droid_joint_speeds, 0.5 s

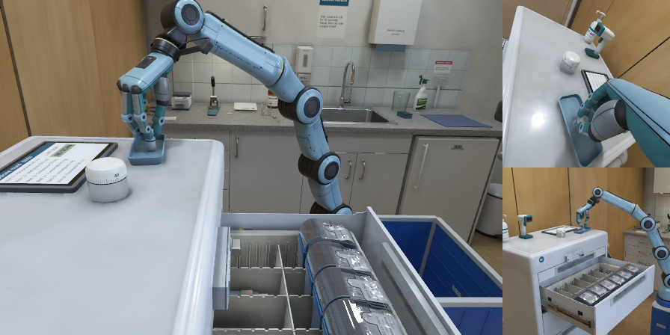R joints -31 22 -6 48 12 81 -17, 806 399 1285, 0 0 -100, 64 77 0, 7, tips 18 43 148, 29 68 149, 7 68 149, -12 51 67, -26 50 61. Camera 617 1155 1515, -5 -92 -39, -100 4 3

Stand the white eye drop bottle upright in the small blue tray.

[-0.01, 0.00, 0.00, 0.00, -0.04, -0.01, 0.07, 0.80, 0.000, -0.019, 0.001, 0.001, 0.021, 0.001, 0.000, 0.021, 0.000, 0.000, -0.007, 0.007, 0.001, -0.003, 0.008]
